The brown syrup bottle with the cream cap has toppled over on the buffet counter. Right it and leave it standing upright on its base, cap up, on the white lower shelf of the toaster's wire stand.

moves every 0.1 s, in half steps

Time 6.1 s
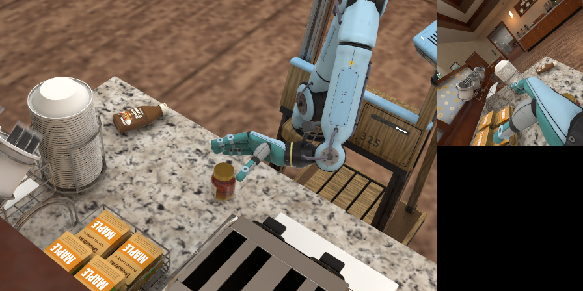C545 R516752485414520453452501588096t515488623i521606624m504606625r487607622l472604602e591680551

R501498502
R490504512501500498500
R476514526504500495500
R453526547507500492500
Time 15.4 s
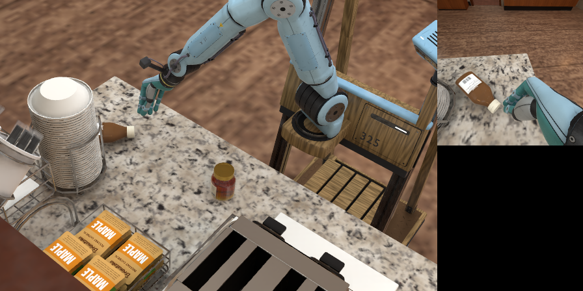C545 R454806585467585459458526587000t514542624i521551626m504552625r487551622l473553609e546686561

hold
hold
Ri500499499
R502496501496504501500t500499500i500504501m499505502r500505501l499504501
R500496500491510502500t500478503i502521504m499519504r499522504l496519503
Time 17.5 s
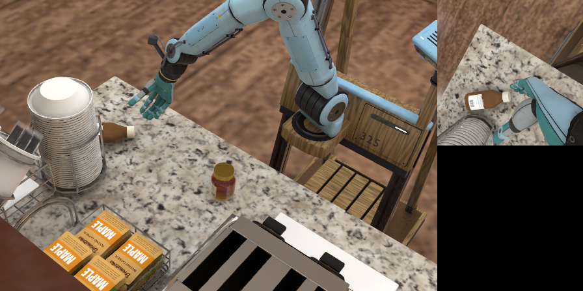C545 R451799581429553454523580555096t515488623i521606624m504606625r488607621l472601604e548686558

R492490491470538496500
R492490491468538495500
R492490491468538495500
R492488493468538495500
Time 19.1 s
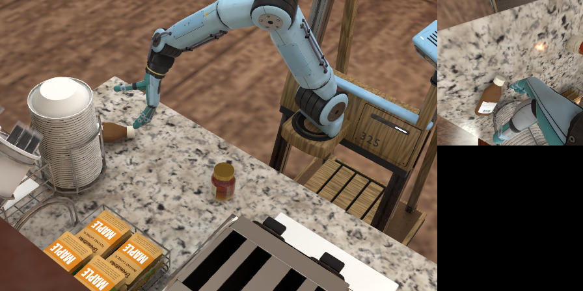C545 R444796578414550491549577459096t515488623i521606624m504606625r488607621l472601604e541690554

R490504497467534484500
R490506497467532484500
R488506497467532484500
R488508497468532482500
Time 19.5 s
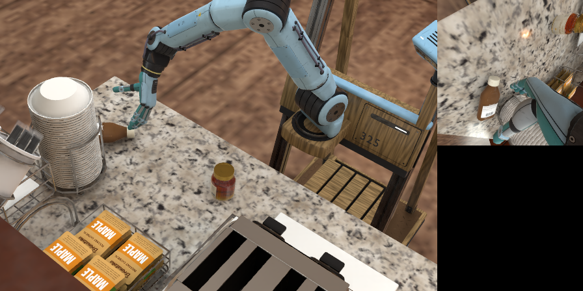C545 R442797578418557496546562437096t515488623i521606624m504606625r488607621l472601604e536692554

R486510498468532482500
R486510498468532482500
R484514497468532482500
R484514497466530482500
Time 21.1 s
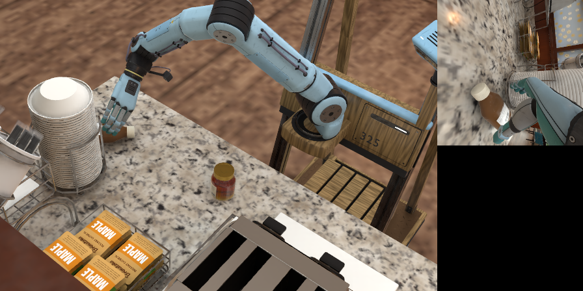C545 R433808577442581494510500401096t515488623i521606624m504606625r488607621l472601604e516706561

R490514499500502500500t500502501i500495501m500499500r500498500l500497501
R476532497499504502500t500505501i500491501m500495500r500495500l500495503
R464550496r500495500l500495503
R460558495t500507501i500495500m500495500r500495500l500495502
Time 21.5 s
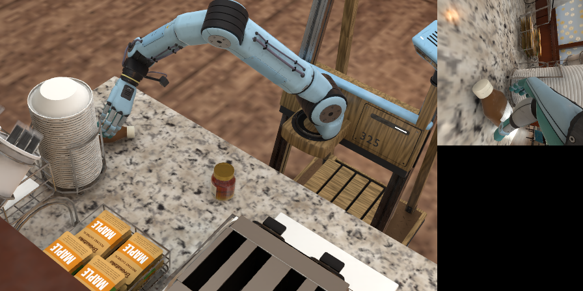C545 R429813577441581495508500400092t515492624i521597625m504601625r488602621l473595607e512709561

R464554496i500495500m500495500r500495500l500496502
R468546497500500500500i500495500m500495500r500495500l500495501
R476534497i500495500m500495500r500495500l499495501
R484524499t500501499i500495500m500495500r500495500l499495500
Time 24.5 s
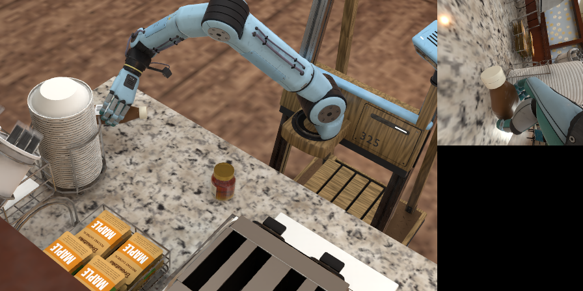C545 R432807582444582489507492401064t517509625i521587625m504589625r487585622l473583609e513708566

hold
R523488479495502494500
R545480459493502488500
R573470434489504480500
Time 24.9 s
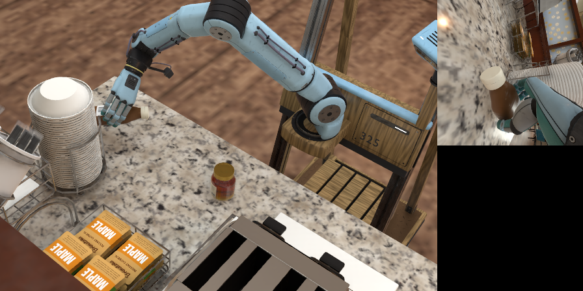C545 R434806580446583488507490401064t516509625i522587625m504589625r488585622l473583609e515706565

R590466420486506475500
R597464409483506472500
R597462403483506472500
R595462401483504472500e574454474
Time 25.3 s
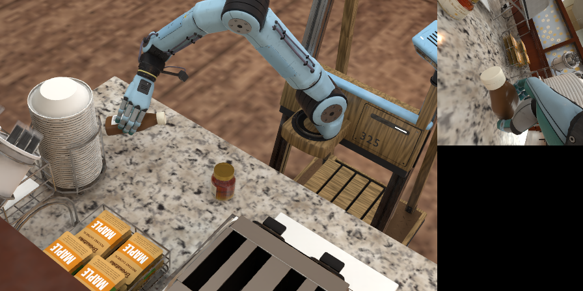C545 R449802566458589483501481402064t516509625i522587625m504589625r488585622l473583609e526697561

R594460398483504472500e575456478
R593462396484502470500e576458482
R591460395484502470500
R589462395485502473500
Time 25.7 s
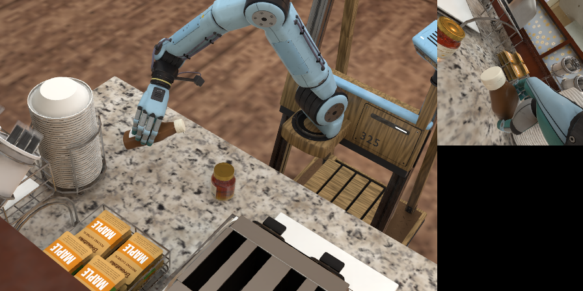C545 R464796548472593475495473404064t516508625i522587625m504589625r488585622l473583609e538690558

R589460395485504473500
R590462397485504473500
R594462398486504471500
R597464401487502471500
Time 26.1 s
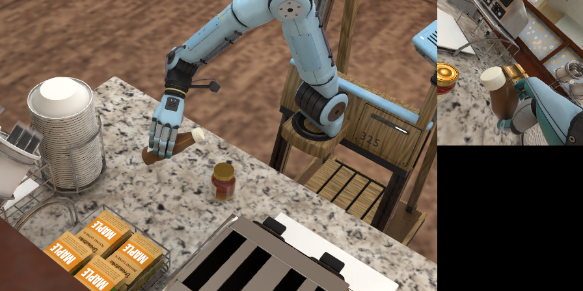C545 R479791530486594468489466407064t515508625i522587625m504589625r488585622l473583609e551684559

R599464404487502471500
R602466407487502471500
R603468409488502469500
R609472413490502468500
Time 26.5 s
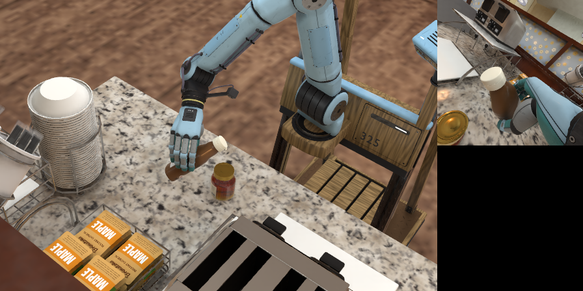C545 R496786514501592462481462409064t515508625i522587625m504589625r488585622l473583609e563680562

R611474418490500468500
R613478420492500469500
R616482423493500467500
R618488424495502465500
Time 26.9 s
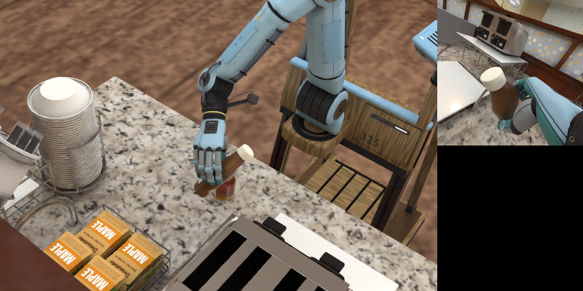C545 R515782500517589457474462411064t515508625i522587625m504589625r488585622l473583609e571678566

R620492424496502463500
R620498424498502462500
R620502424501500461500
R618508424503500461500
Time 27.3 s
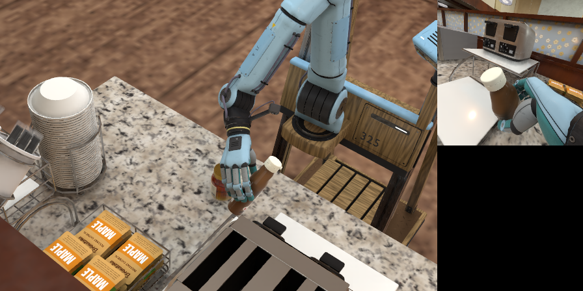C545 R535782487535583456466468412064t514508625i522586625m504589625r488585622l473583609e575677567

R616512421505502460500
R611518420506502458500t502536493i498480498
R609524417508504459500
R604534414510504459500
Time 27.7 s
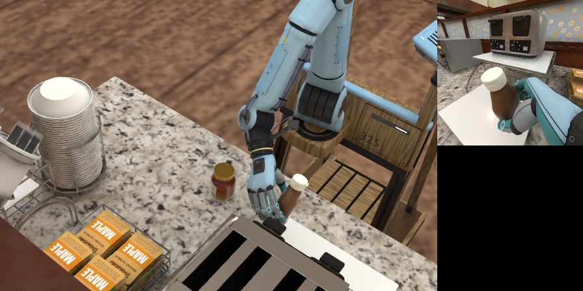C545 R554785474553574459459480411064t514508625i521587625m504589625r487585622l473583609e575678560

R600542412512504460500
R588550419511504463500
R574554432511504470500t503536493e495532403
R551552452509504477500
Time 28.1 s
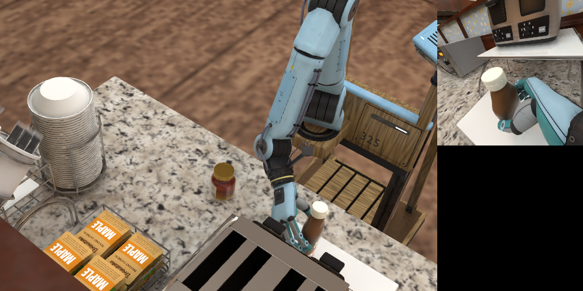C545 R570793460567563462454495411064t514508625i521587625m504589625r487585622l473583609e573682545

R529546473506504487500
R512530489
R505514497501502498500
R502502501
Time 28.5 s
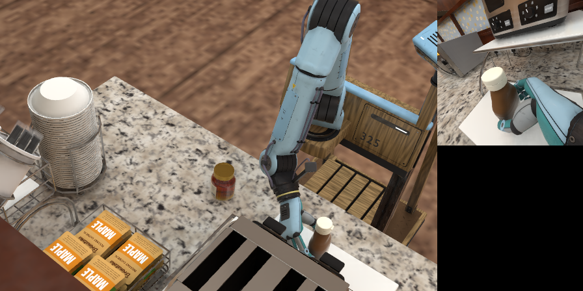C545 R573799457570560462453500412064t515508625i521587625m504589625r487585622l473583609e573686537

hold
hold
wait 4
Rt504536493m500489499
hold
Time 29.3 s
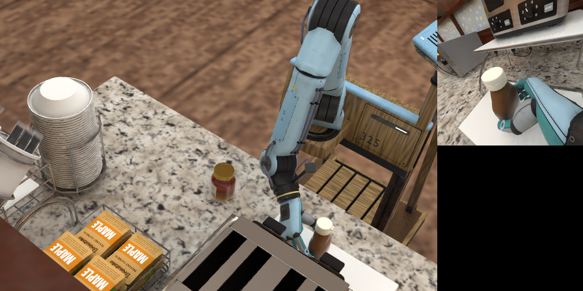C545 R573799457570560462452500412064t515508625i521587625m504589625r487585622l473583609e573686536

hold
R499498502
R501502502501500502500
R501506502
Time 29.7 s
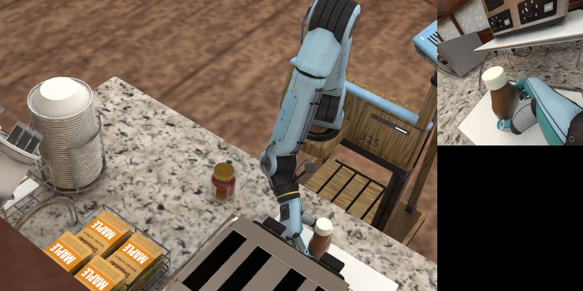C545 R573799457570561462452500412064t516508625i521587625m503589625r487585622l473583609e573686536

R502510501
R502510501
R502510501
R501510502t501536492
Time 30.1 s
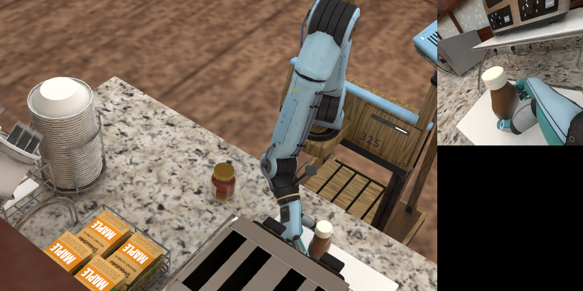C545 R573802457570561463452500412064t516508625i521587625m503589625r487585622l473583609e572687534

R501512502
R499512502
R499496502
hold
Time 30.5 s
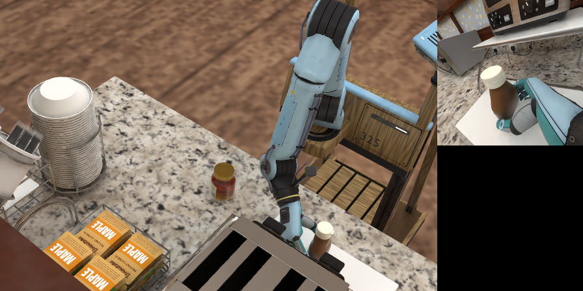C545 R573802457570561462452500412064t517508624i521587625m504589625r488585622l473583609e572687533

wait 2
Rt500536493i500480498
hold
R501498502t499522498i500488500m500493500r500497500
Rt500504500i499498500m500499500r500499500
R501500502t501500500i499501500m500501500r500501500
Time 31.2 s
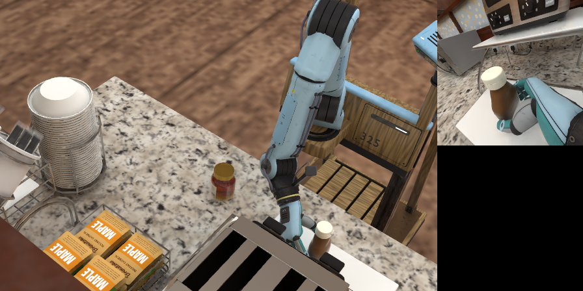C545 R573802457570561462452500412066t516507624i521587625m503589625r487585622l473583609e572687534

Rt501500500l500501500
R499498502i500501500m500501500r500501500l500502500
R499496502t499500500m500501500r500501500l500502500
R497494503t500497500i500504500m500504500r500505500l500504500
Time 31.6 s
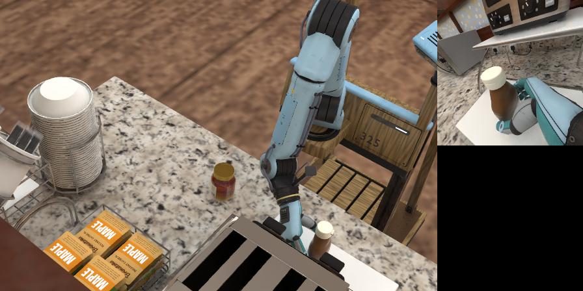C545 R573802457570561463452500412069t516506624i521589625m503591625r487587622l473585609e572687534

R497492503t499491499i500508500m500507500r500508500l500508499
R492488506t499489499i500510500m500509500r500510500l500509498
R482480511t499490500i500509500m501510500r500510500l500509497
R467464520t500492500m501509500r500509500l499509496
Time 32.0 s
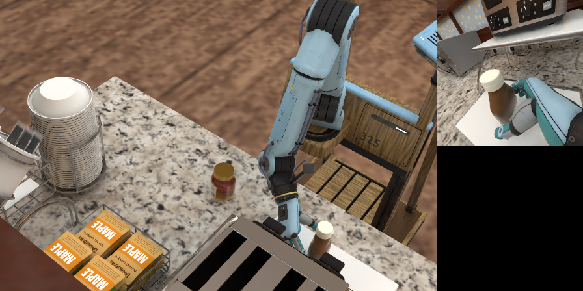C545 R572801457570561463452500412091t515494624i521601625m504601626r487598622l473595607e572686535

R443438531t500493499i500505499r500509500l500508496
R426412541l499507496
R416394546
R420392546
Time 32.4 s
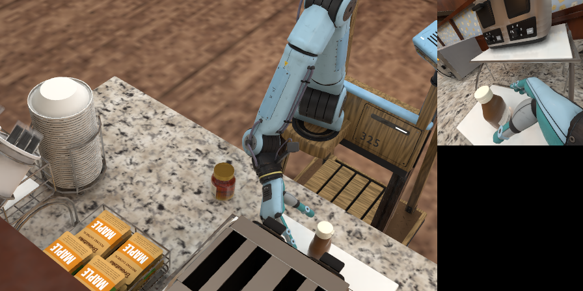C545 R560786464570561462452500412096t515488623i521606624m504606625r487607622l472602604e572681548

R433402539
R450424529
R472452519
hold
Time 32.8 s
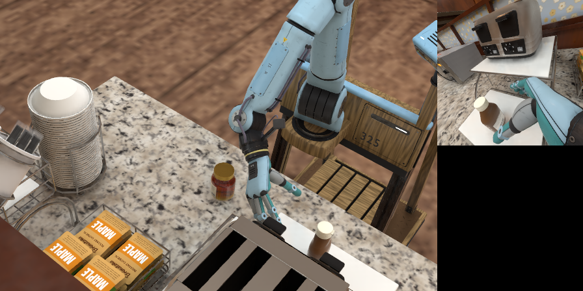C545 R552775468570561462452500412096t515488623i521606624m504606625r487607622l472602604e575678560

hold
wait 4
R502500499
hold
hold
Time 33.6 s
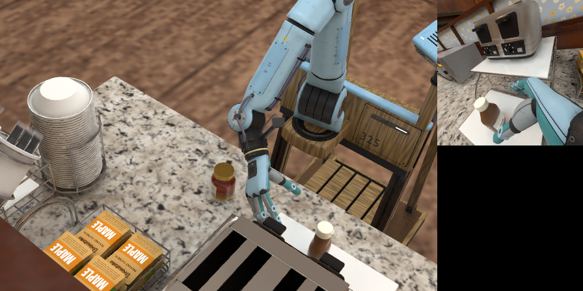C545 R551774468570561463452500412096t515488623i521606624m504606625r487607622l472602604e575678560

hold
hold
hold
hold
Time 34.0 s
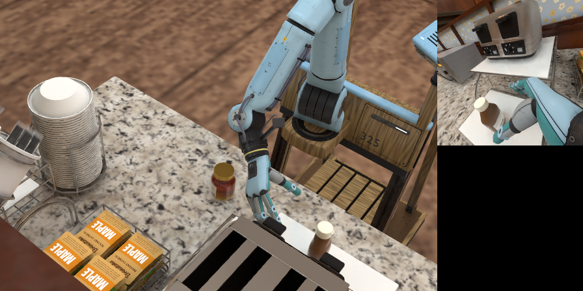C545 R551775468570561463452500412096t515488623i521606624m504606625r487607622l472602604e575678560

hold
hold
hold
hold
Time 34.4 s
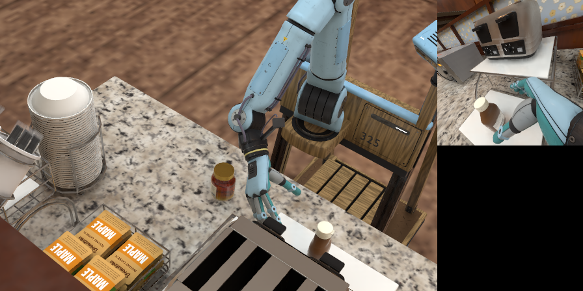C545 R551775468570561463452500412096t515488623i521606624m504606625r487607622l472602604e575678560

done
